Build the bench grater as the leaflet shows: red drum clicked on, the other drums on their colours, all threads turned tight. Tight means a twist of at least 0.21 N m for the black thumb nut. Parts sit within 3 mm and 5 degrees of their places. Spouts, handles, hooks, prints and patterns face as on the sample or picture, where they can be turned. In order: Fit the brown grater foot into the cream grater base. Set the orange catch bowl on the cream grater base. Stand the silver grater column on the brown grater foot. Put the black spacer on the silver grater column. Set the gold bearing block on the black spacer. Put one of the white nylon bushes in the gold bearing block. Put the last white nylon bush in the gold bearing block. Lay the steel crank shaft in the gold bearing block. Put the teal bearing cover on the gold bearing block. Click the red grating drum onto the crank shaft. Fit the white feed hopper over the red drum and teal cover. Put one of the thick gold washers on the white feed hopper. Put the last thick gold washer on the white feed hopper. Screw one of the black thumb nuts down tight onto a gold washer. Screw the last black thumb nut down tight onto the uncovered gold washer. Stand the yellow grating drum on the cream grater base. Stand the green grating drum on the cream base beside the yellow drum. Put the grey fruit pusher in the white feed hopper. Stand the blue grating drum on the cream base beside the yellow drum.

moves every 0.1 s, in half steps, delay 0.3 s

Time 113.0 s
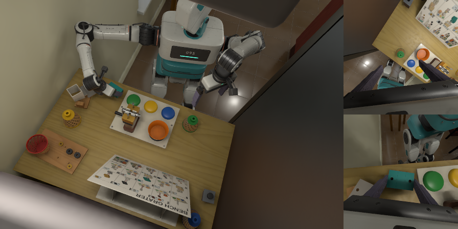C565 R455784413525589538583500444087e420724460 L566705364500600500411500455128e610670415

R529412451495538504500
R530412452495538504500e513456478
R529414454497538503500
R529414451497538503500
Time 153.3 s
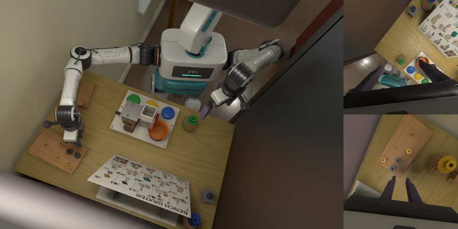C565 R421769329497599490498510600036e425713411 L574705350500600500414500448128e625663399

R431534502507528500500
R453524501504520499500
R473514500503512500500
R487506500
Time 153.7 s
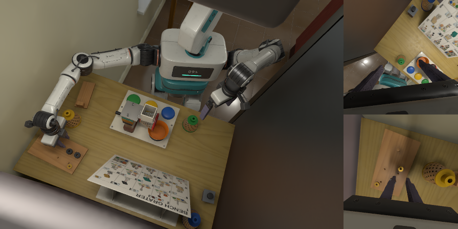C565 R402779331500600498525502597036e428715404 L574705350500600500414500448128e625663399

R494502499
hold
R500500497500500500500
hold
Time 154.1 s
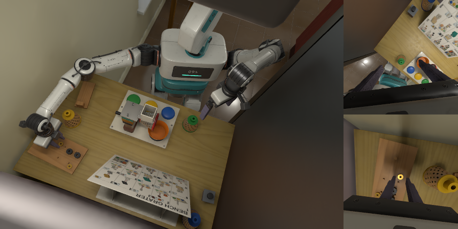C565 R396781331500600500533500595036e430716398 L574705350500600500414500448128e625663399

R500500500
hold
hold
hold
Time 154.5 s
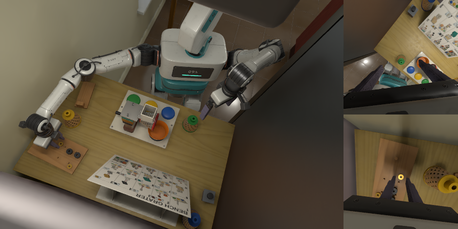C565 R396781331500600500533500595036e431716398 L574705350500600500414500448128e625663399

R500500503
hold
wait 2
R500502500
R497506500
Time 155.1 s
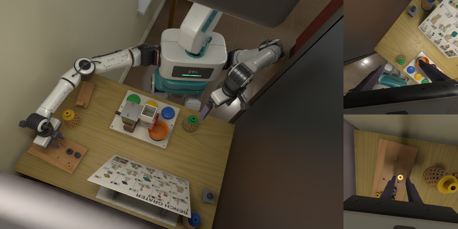C565 R396781331500600500533500595036e430716398 L574705350500600500414500448128e625663399

R496516501
R497522502
R497524502
R498522501
R500518500
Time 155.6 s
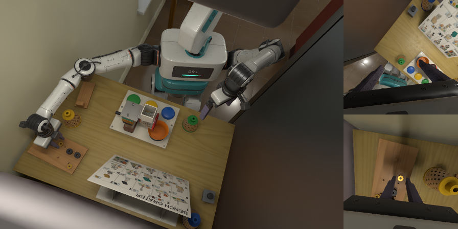C565 R396784331500600500533500595036e430717398 L574705350500600500414500448128e625663399

R500510500
R500504500
hold
hold
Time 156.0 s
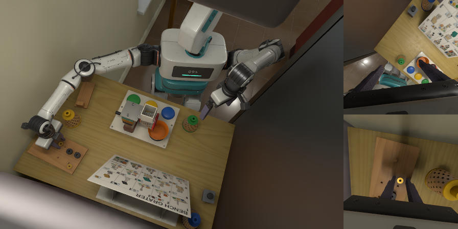C565 R395788332500600500532500595036e430719398 L574705350500600500414500448128e625663399

R500500500500502500474
hold
hold
hold
hold
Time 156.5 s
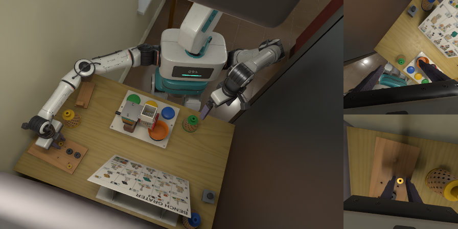C565 R395788332500600500533500594036e430719398 L574705350500600500414500448128e625663399

hold
R500488500
R503474500
R516456505
R532442509
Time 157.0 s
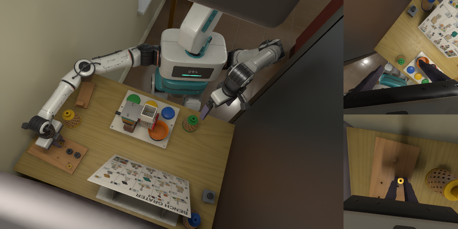C565 R395788332500600500533500594021e430719398 L574705350500600500414500448128e625663399

R552436516
R568438521
R579442525502498499500
R588444526
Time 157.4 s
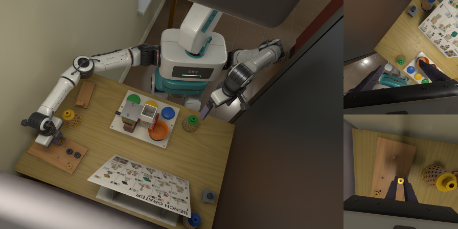C565 R399779332500600500533501594021e429716402 L574705350500600500414500448128e625663399

R590446527
R589446528
R590446530
R592448528
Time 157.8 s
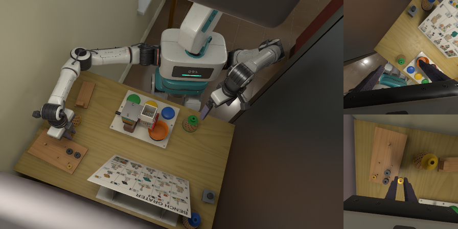C565 R416766338499600499533501595021e425714411 L574705350500600500414500448128e625663399

R592448526e507474500
R590446527
R590444527
R590446527
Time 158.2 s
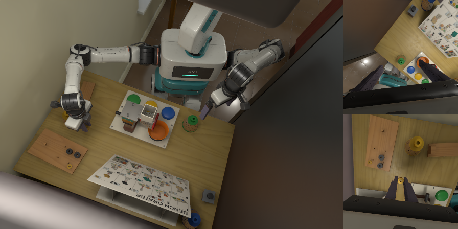C565 R435754344499600499533501595021e424712414 L574705350500600500414500448128e625663399

R592450526
R593456527
R589470528e520464487
R581484524e519468488
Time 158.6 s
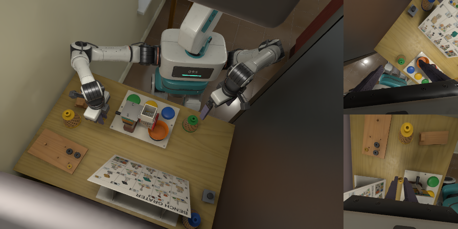C565 R455742350499600499533501595021e427706412 L574705350500600500414500448128e625663399

R564498519e514480489
R547510512e507490492
R526518508
R510518503
